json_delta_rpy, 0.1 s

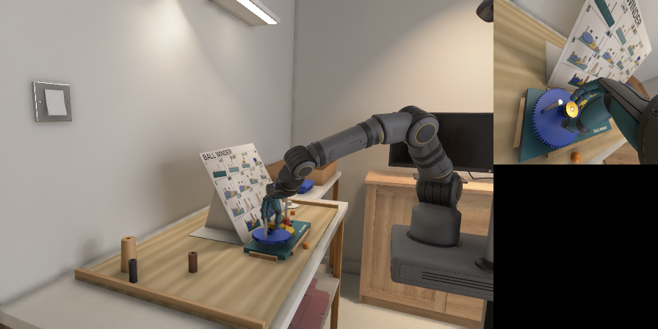R 493 263 89, 0 0 -100, 75 -66 0, 38, tips 11 15 104, 21 65 105, 6 66 106. Base. Camera 210 1097 391, 39 -91 -15, -92 -40 1

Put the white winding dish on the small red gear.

{"arm": {"grip": 0.48}}
